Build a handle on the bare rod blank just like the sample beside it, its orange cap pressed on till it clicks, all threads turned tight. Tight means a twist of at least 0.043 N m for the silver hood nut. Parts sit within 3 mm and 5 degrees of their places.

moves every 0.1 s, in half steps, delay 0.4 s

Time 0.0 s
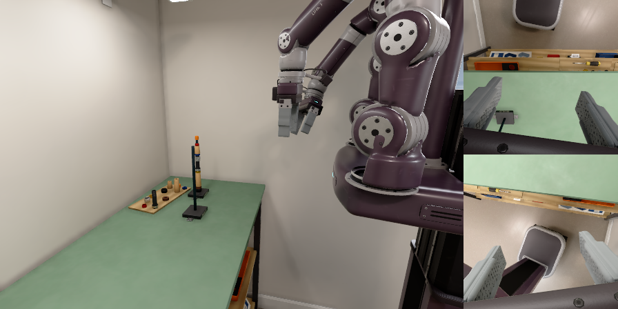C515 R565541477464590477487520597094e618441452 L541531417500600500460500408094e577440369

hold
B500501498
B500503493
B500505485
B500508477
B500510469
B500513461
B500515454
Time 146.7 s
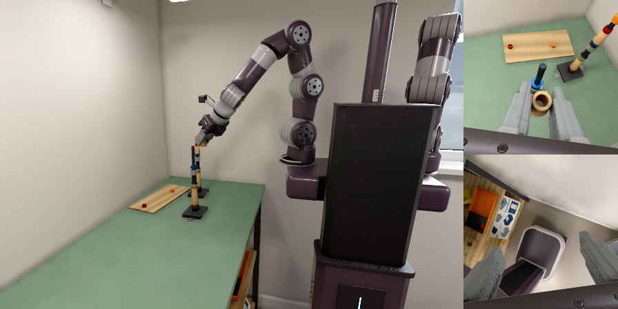C515 R665559500470590531593520532094e651461442 L472549475448573545565500576025e551461462

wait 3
L487500513
L472500526
L465502533
L464502535
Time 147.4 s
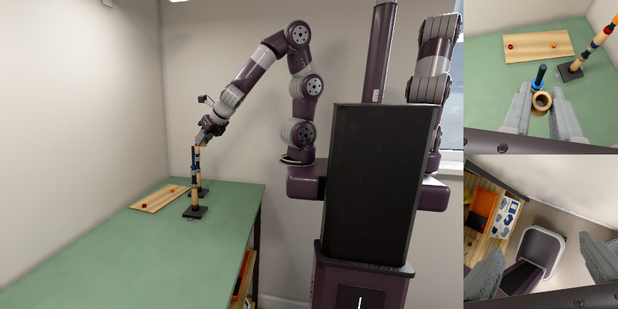C515 R665559500470590531593520532094e651461442 L472549475448573545565500576025e551461462

L465502533
L469504529
L482508519
L494512509
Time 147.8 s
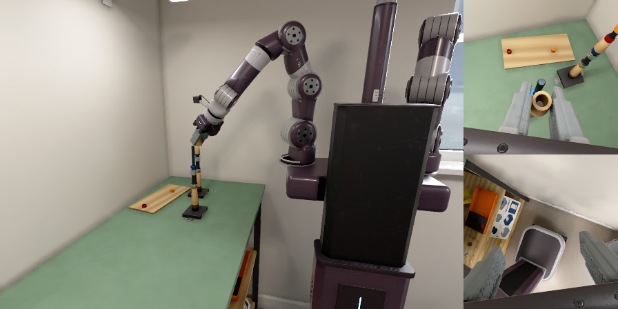C515 R665559500470590531593520532094e651461442 L466550480448573545565500576025e547461462

L500510503
L501510501
hold
hold
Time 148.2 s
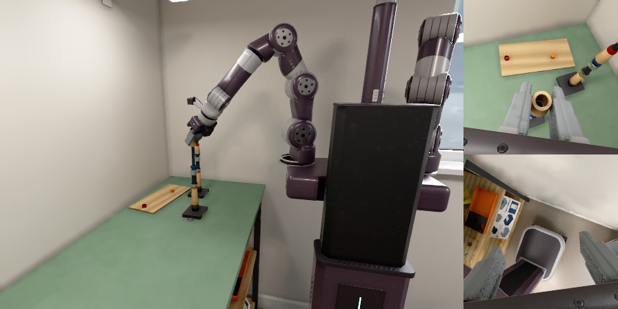C515 R665559500470590531593520532094e651461442 L460552485448573545565500576025e541463463

hold
hold
hold
hold
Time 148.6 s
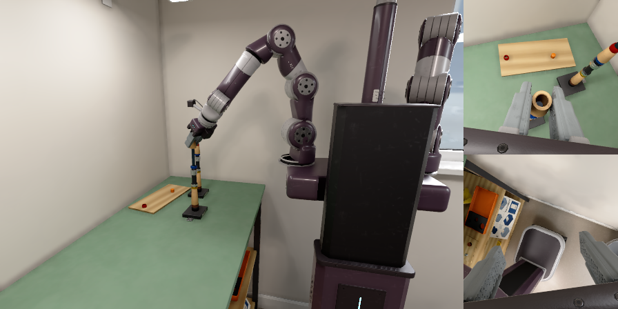C515 R665559500470590531593520532094e651461442 L460553485448573545565500576025e540463463

L501498501
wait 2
L501524501
L501550501
L501566501
L501566501
L503550500
L503530500
L503518500
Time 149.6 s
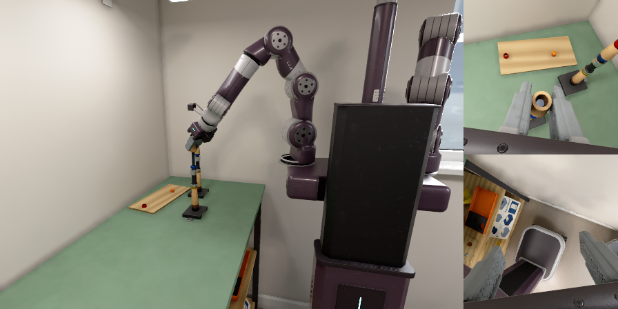C515 R665559500470590531593520532094e651461442 L460558485448573545565500576025e537465463

L503514500
L503512500
L501512501
hold
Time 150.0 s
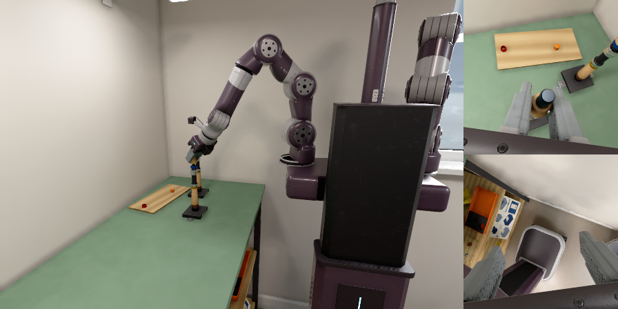C515 R665559500470590531593520532094e651461442 L460569485448573545565500576025e530471462

hold
hold
L501502501499500499520
L501498501
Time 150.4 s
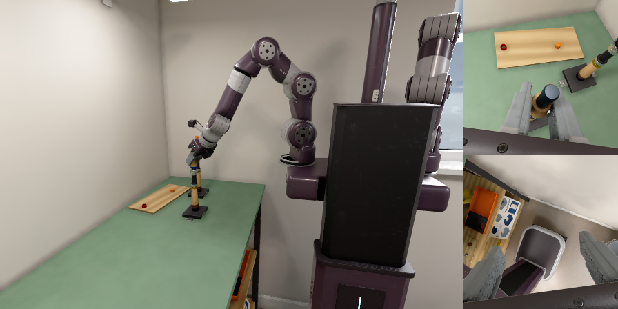C515 R665559500470590531593520532094e651461442 L460572485447572545565500576025e528472462

hold
hold
hold
hold
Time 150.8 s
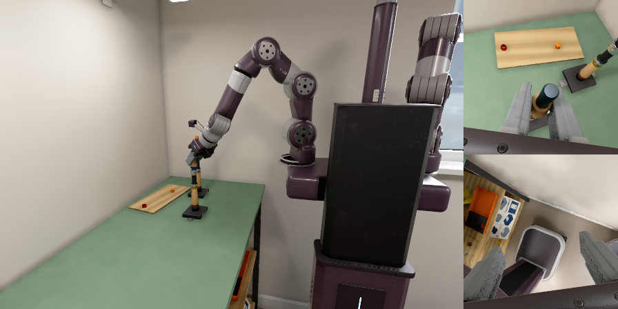C515 R665559500470590531593520532094e651461442 L460572485447572545565501576026e528472462

hold
L525496480500500500493
L543496458
L534508444500502500500
L506524442500504500500
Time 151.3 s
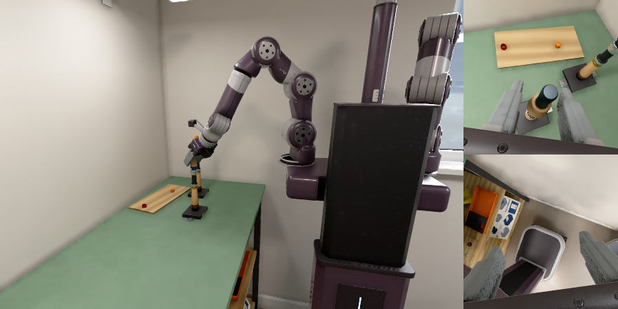C515 R665559500470590531593520532094e651461442 L460572485448573544565501576045e528472462

L460540455500508497500
L420548479500510497500
L401552504499508499500
L401550524499506501500
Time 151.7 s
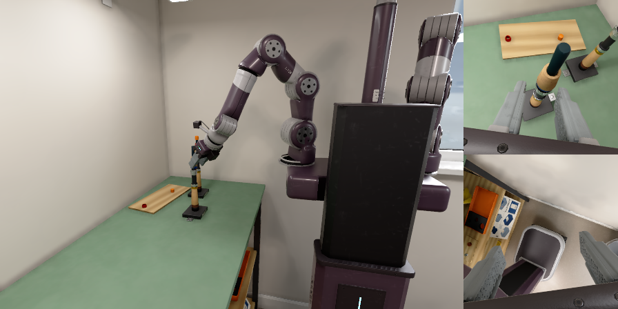C515 R666559500470590531593520532094e651461442 L466573476448573545566501575038e531471459

L406548537
L409548540500502503500
L410548541500502503500
L409552542499502501500
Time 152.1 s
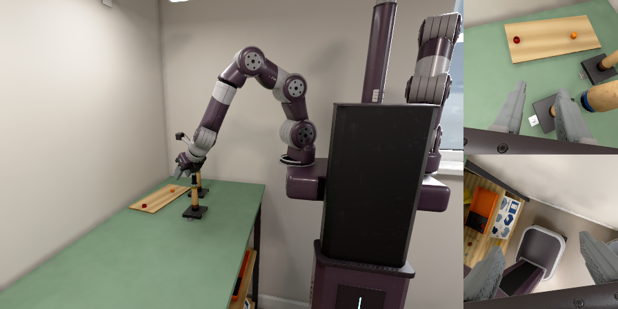C515 R665559499470590531593520532094e651461442 L449583473452574548571499571038e515480453

L410554544499502501500
L413554544
L417550542500500503500
L423546539500500503500
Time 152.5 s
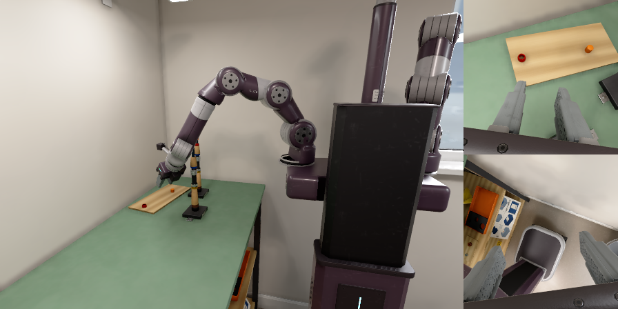C515 R665559500470590531593520532094e651461442 L430594481454574550573499568038e500495457

L436540535
L450530526501500504500
L472514515
hold
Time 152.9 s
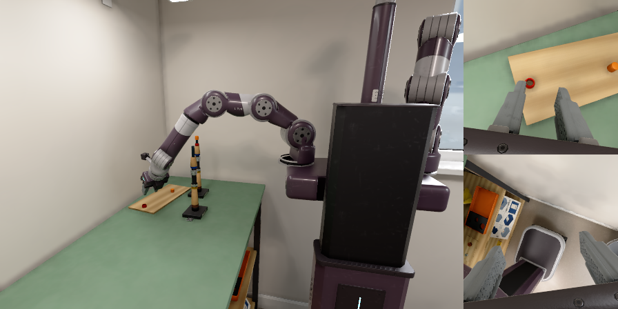C515 R665559500470590531593520532094e651461442 L411606489455574550574499567038e488512462

hold
hold
hold
hold
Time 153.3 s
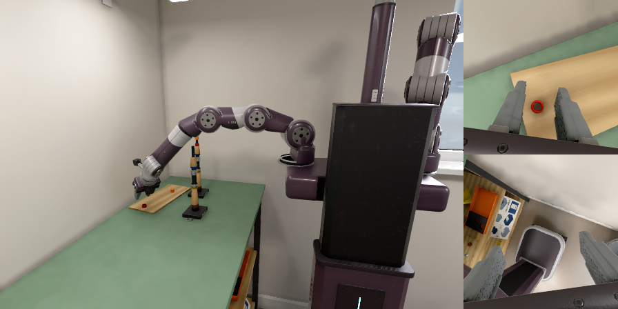C515 R665559500470590531593520532094e651461442 L403612493455573551575500567038e483526465

L501516504
L504532504
L504542504
L503540503
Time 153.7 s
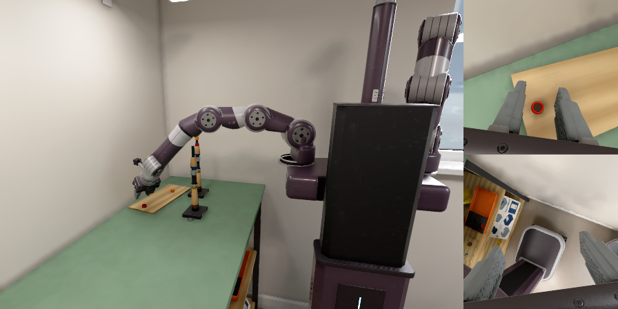C515 R665559500470590531593520532094e651461442 L402612493454573551574500567038e483526465

L504532501
L503520500
hold
hold
